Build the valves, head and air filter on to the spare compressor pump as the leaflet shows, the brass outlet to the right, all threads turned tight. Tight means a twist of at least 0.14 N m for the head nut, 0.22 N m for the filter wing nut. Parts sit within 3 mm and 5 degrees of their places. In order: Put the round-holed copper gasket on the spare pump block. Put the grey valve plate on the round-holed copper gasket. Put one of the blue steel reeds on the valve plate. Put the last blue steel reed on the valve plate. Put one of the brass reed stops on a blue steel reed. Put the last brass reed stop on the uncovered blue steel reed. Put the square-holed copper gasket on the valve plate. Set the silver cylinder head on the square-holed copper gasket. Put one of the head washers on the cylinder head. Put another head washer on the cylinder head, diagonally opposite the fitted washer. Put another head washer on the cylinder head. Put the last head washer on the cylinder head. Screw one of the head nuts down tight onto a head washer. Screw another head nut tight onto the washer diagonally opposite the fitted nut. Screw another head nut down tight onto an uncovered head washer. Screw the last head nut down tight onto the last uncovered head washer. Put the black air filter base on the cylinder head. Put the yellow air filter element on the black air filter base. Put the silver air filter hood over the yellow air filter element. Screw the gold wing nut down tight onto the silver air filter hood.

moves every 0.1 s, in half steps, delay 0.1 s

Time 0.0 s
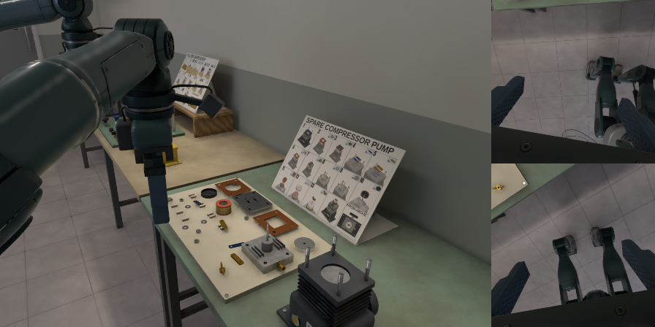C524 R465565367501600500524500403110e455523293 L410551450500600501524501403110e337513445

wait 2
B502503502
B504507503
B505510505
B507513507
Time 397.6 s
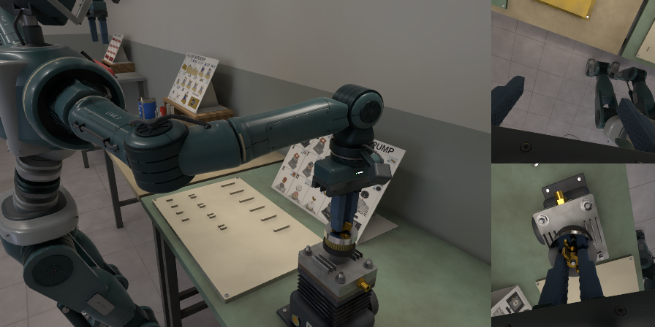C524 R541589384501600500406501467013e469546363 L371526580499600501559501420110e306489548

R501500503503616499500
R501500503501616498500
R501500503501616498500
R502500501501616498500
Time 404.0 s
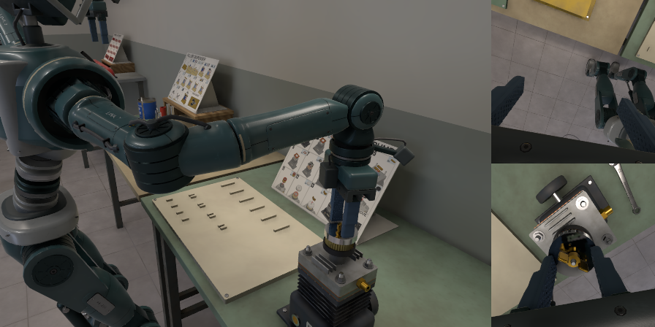C524 R541589384501600501512501401042e469546363 L371526580499600501559501420110e306489548

R500500500500500500460
R500500500500502500467
hold
hold
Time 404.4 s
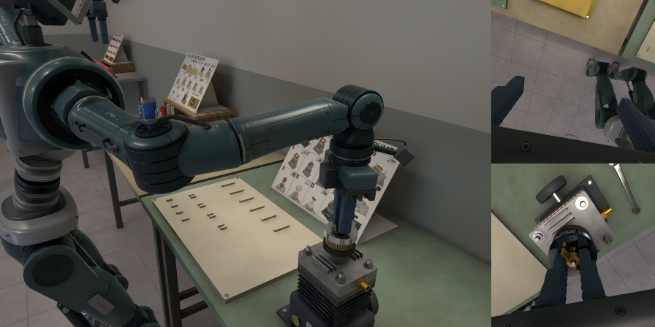C524 R541589384501600501511501401014e469546363 L371526580499600501559501420110e306489548

R500500500500506500500
R500500500500546500500
R500500500500588500500
R500500500500610500500
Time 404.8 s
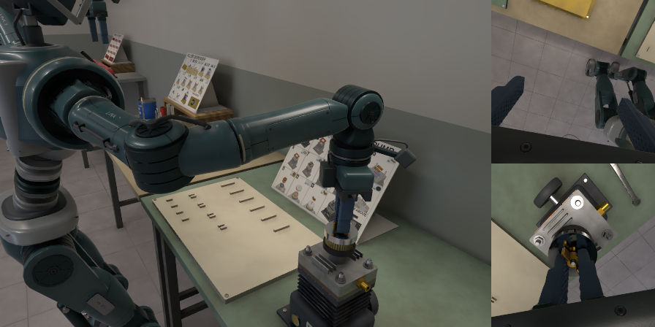C524 R541589384501600501490501400013e469546363 L371526580499600501559501420110e306489548

R500500500500616500500
R502500501500618500500
R502500501501616498500
R502500501501616498500
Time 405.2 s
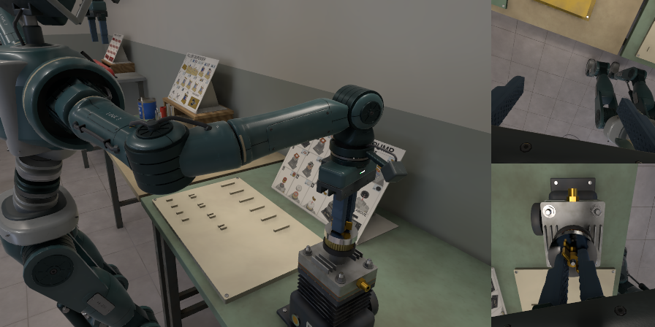C524 R541590384501600500420501440013e469546363 L371526580499600501559501420110e306489548

R500500500501616498500
R500500500501616498500
R502500501501616498500
R501500503501616498500
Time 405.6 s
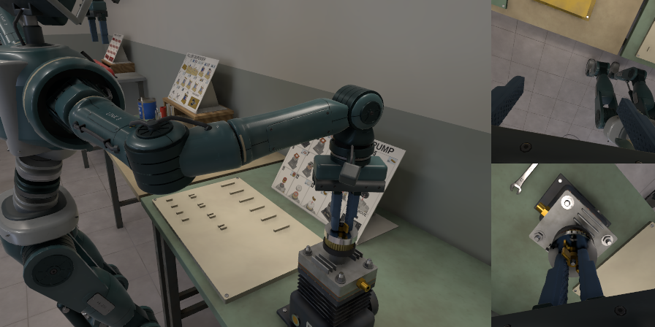C524 R541590384501600500402501518013e469546363 L371526580499600501559501420110e306489548

R502500501501616498500
R500500500501616498500
R500500500501616498500
R499500502501616498500
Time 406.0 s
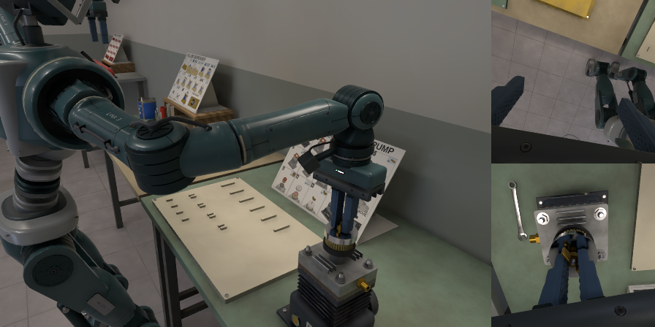C524 R541590384501600500447500585013e469547363 L371526580499600501559501420110e306489548

R501500503501618498500
R501500503501616498500
R501500503503616499500
R501500503503616499500
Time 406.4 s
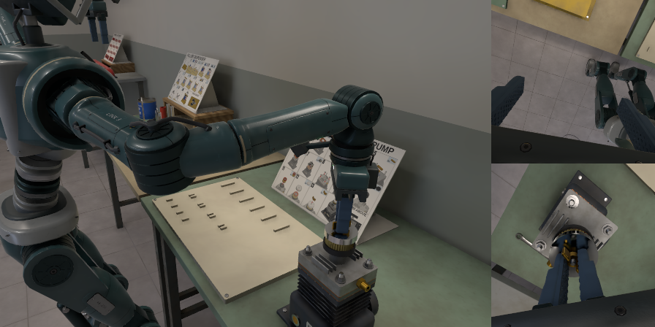C524 R541590384501600500527500596013e469547363 L371526580499600501559501420110e306489548

R499500502503616499500
R501500503501616498500
R501500503501616498500
R501500503503616499500
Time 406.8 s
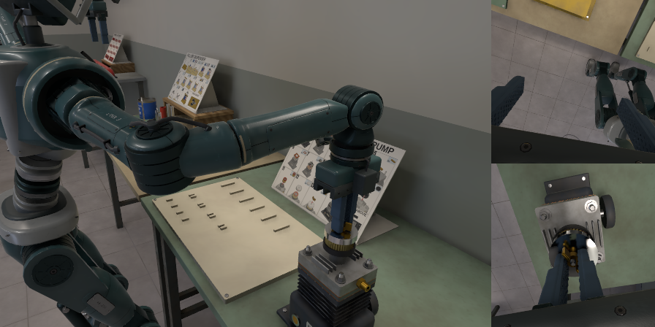C524 R541590384501600500589499545013e469547363 L371526580499600501559501420110e306489548

R501500503503616499500
R501500503501616498500
R501500503501616498500
R501500503501616498500
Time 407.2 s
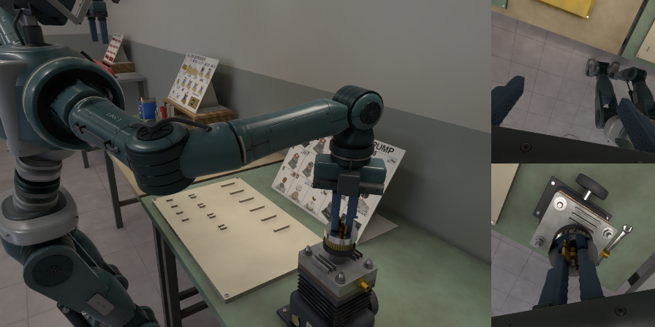C524 R541590384501600500593499464013e469547363 L371526580499600501559501420110e306489548

R501500503503608499500
R501498503503570499500
hold
hold
